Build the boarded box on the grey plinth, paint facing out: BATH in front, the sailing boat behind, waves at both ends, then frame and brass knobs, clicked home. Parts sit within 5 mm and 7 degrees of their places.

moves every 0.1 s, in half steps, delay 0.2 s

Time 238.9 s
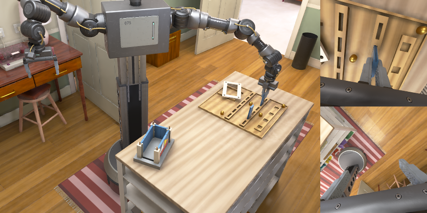C537 R374677537500600500404500471110e344591590 L680765630500600500576500435009e632661652

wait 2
L500482500
L496460498
L485438490
L467432476500502500500
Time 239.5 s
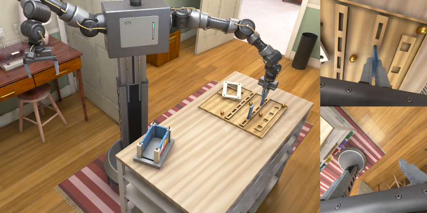C537 R374677537500600500404500471110e344591590 L680764630500600500576500435008e632661653

L452444466500506500500
L441462458500512500500
L435478452500520500500
L434486450500528500500
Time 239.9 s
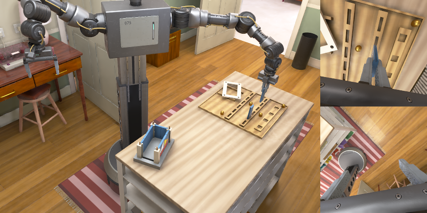C537 R374677538500600500404500471110e344591590 L675752626501600500575500433008e633653660

L433490451501538503500
L433492451501544503500
L431494451499552502500
L432494449500556500500
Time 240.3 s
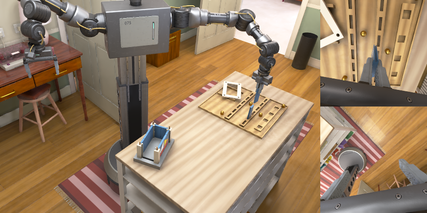C537 R374677537500600500404500471110e344591590 L662748616501600500561500421008e633651662

L433492451500558500500
L433492451500560500500
L433494451499560502500
L432494449499558502500
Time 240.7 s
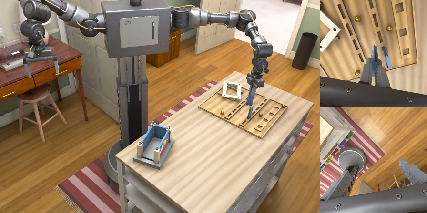C537 R374677537500600500404500471110e344591590 L648746606501600500527500404008e633651658

L431492451500558500500e498486456
L431492451500560500500
L431492451500560500500
L431494451500560500500
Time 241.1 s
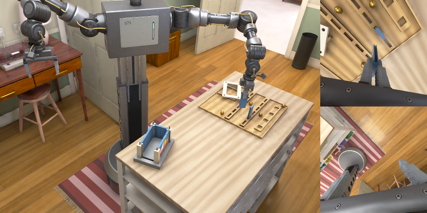C537 R374677537500600500404500471110e344591590 L635744596500600500486500401008e633649651

L433492451500560500500
L435492452502558501500
Re504498502 L434492450500558500500e484486435
L432494449499558502500e481484433
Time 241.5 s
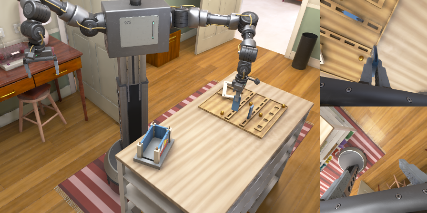C537 R374677537500600500404500471110e344591590 L621742586501600500447500415008e631648640

L431494451499560502500
L433492451500560500500
L433492451500560500500
L433492451500558500500
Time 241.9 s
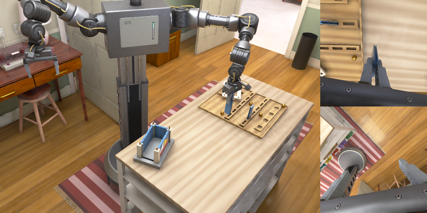C537 R374677537500600500404500471110e344591590 L609741577500600500421500439008e628645627

L431492451500558500500
L431492451500558500500
L433492451499558502500
L433492451499560502500e456482437
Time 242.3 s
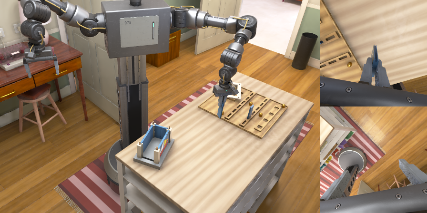C537 R374677537500600500404500471110e344591590 L596739568500600500403500477008e622644613

L433494451500560500500
L433494451500558500500
L434492450500558500500
L433492451500560500500
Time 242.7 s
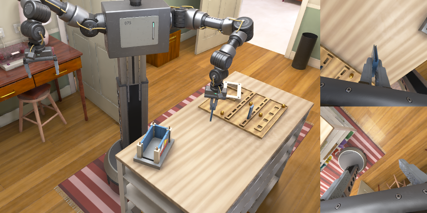C537 R374677537500600500404500471110e344591590 L580737557500600500403500523008e613641600

L433492451498560499500
L433492451500558500500
L433492451500558500500
L434492450499560502500
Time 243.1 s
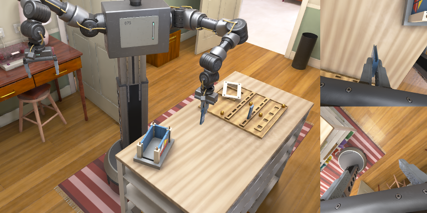C537 R374677537500600500404500471110e344591590 L567735547500600500420500561008e602639588

L433494451499560502500
L431492451500560500500
L433492451498558499500
L433492451498558499500e420480463
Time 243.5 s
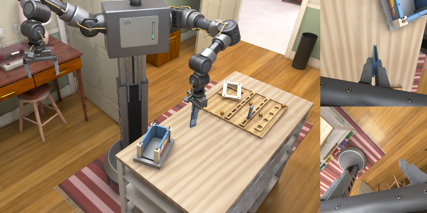C537 R374677537500600500404500471110e344591590 L553733537499600500452500587008e589637579

L433494451500556500500
L432492449500552500500
L433492451500544500500
L433492451497538501500
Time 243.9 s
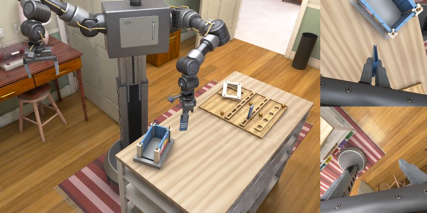C537 R374677537500600500404500471110e344591590 L539731527500600500490500599008e573634571

L433492451499528502500
L435494452500520500500
L444494460500512500500
L458496469498506499500
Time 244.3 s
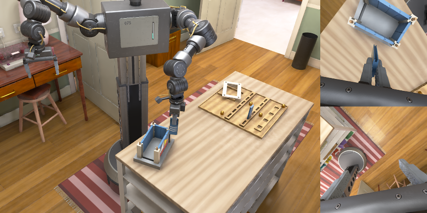C537 R374677537500600500404500471110e344591590 L526729517499600500517500599008e556634566

L477498484
hold
hold
hold
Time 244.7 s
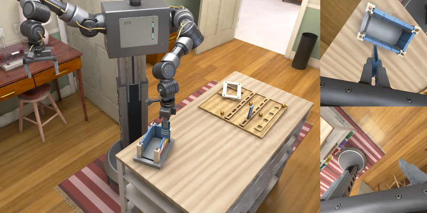C537 R374677537500600500404500471110e344591590 L517728511500600500522500597008e542636564

hold
L498502499 B500500495
L498502499 B500500480
B500500462
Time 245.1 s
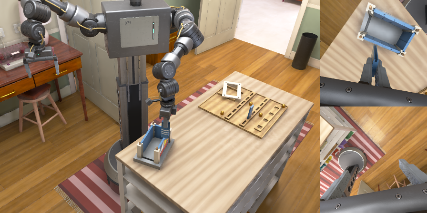C537 R374677537500600500404500471110e344591590 L517728510500600500522500598008e542636564

R494502503 L495500502501502498500 B500500452
B500500453
B500500464
B500500483
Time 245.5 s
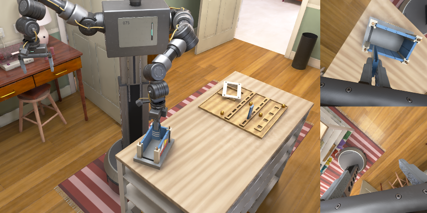C537 R363677547500600500402500481110e339591603 L503728506500600500532500595008e533636557

R511500497 L510504498
hold
hold
hold
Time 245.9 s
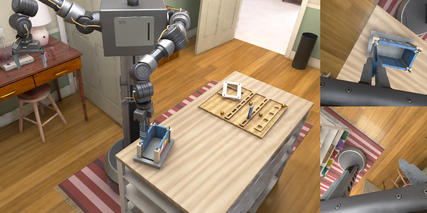C537 R354677556501600500401501488110e335591612 L491728505501600500539500592008e525636553

L494500503500500500500
L495500502
hold
hold
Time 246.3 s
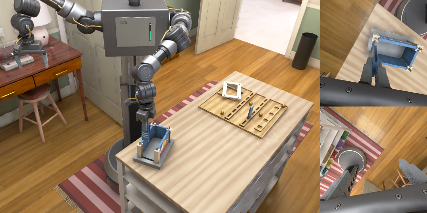C537 R357677554500600500401500487110e335591611 L493728505500600500538500592008e526636553

hold
hold
L496510503
L495518504
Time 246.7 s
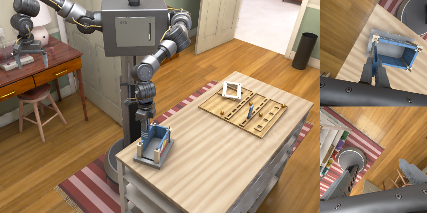C537 R356677554500600500401500487110e335591611 L493728505500600500538500592008e526636553

L498522504
L502520501
L503520499
L500518500
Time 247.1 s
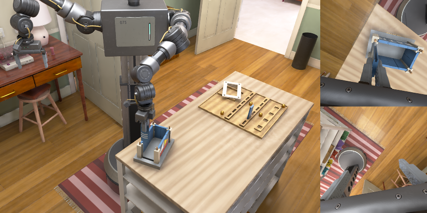C537 R356677555500600500401500487110e335591611 L492730505500600500538500592008e526638553

L498518499
L498518499
L500518500
L502516501
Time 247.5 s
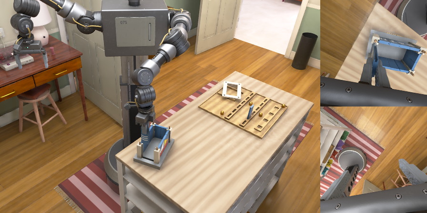C537 R356677554500600500401500487110e335591611 L492734505500600500538500592008e525640553

hold
L502506501
hold
hold
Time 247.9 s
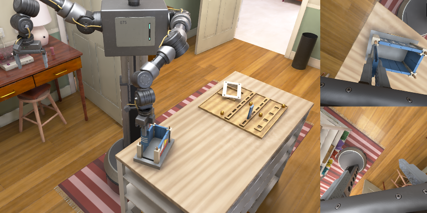C537 R356677554500600500401500487110e335591611 L492737505500600500538500592008e525642553

hold
L503504499500498500500
L503508499
L503510499
L500512500
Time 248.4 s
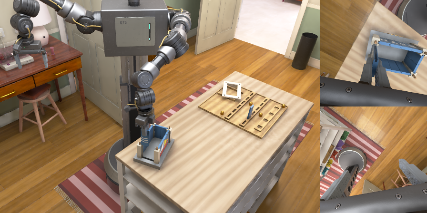C537 R356677554500600500401500487110e335591611 L492737505500600500538500593008e525643553

L500514500
L499516502
L499512502
hold
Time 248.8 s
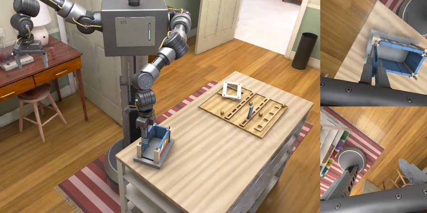C537 R356677554500600500401500487110e335591611 L493739505500600500537500593008e525644553

hold
L502502501
hold
L500512500
L500530500
